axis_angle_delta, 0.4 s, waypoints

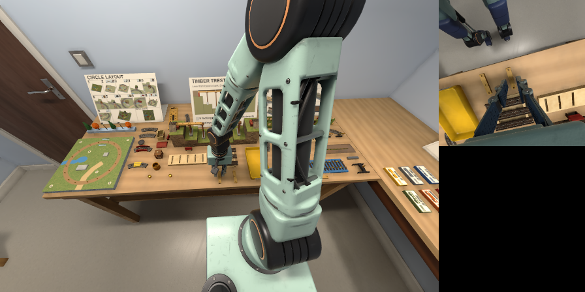R 326 112 57, 0 1 -100, 0 100 1, 24. Base. Camera -5 131 698, 61 -4 -79, -6 -100 0

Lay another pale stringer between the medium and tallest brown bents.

position: 0.1 -0.3 -3.5; rotation: -0.39 -0.33 -0.86 0.1
base: 0.0 0.0 0.0
